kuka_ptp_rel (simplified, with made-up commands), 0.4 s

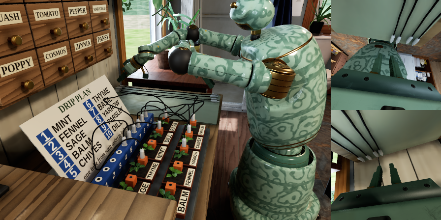R joints 129 14 -118 68 -130 62 -118, 825 -121 64, 71 -8 -70, 15 99 4, 21. L joints 123 0 -93 95 -77 107 49, 352 -63 77, -61 7 -79, -16 -99 4, 21. Torso joints 86. Base. Camera 399 1019 463, 14 -89 -44, -99 -16 -1

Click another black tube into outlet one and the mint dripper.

R: PTP_REL {A1 -4.18, A2 -1.74, A3 0.08, A4 -8.08, A5 1.66, A6 -4.64, A7 -5.33}
L: PTP_REL {A1 -5.44, A2 -2.78, A3 -3.48, A4 -5.50, A5 1.35, A6 0.64, A7 -2.02}
